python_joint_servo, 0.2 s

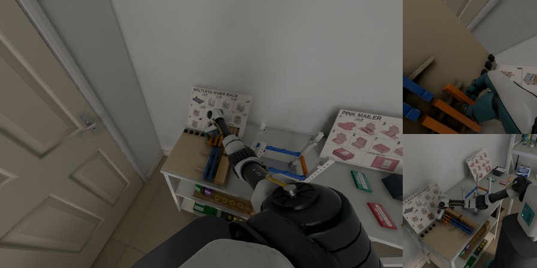R joints 37 26 56 38 -74 -59, 551 -437 44, -6 -22 -97, 75 63 -19, 7, tips 15 36 124, 24 58 125, 6 58 125, -9 40 61, -21 40 55. Torso joints 457. Base. Camera 61 -48 712, 59 -37 -71, -53 -85 0
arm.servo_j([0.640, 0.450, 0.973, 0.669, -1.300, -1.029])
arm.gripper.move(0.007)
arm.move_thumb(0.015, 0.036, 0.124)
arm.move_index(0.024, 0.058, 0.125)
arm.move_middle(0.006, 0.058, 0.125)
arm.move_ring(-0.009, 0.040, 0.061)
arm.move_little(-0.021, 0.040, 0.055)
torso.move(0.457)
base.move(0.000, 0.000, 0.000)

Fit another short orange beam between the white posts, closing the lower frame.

arm.servo_j([0.614, 0.475, 1.127, 0.676, -1.403, -0.994])
arm.gripper.move(0.000)
arm.move_thumb(0.017, 0.052, 0.118)
arm.move_index(0.022, 0.049, 0.122)
arm.move_middle(0.006, 0.050, 0.122)
arm.move_ring(-0.009, 0.040, 0.059)
arm.move_little(-0.021, 0.040, 0.053)
